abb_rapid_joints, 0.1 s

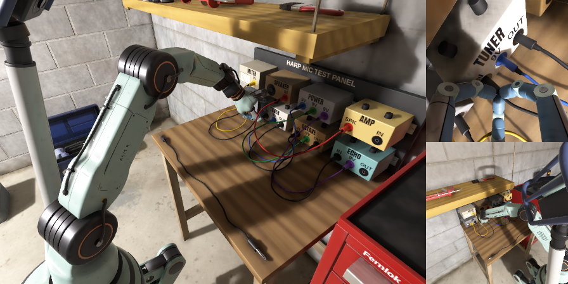R joints -25 27 79 -52 42 -127, 679 177 34, 60 -22 -77, -80 -14 -59, 6, tips 0 -10 129, 9 8 133, -8 7 132. Torso joints 8. Base. Camera 96 -428 535, 40 70 -60, 84 -53 -6
MoveAbsJ [-25.3,26.8,78.9,-51.9,42.3,-126.9], vmax, fine, tool0;
g_MoveTo 6.3;
Set_thumb [0.0,-10.4,129.4];
Set_index [9.1,7.8,132.7];
Set_middle [-8.2,7.5,132.2];
Set_torso [7.8];
Set_base [0.0,0.0,0.0];

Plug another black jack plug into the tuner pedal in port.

MoveAbsJ [-24.9,27.5,77.9,-51.7,42.0,-127.3], vmax, fine, tool0;
g_MoveTo 0.0;
Set_thumb [0.0,-9.5,128.9];
Set_index [-1.4,-0.7,125.8];
Set_middle [1.3,-0.5,125.9];
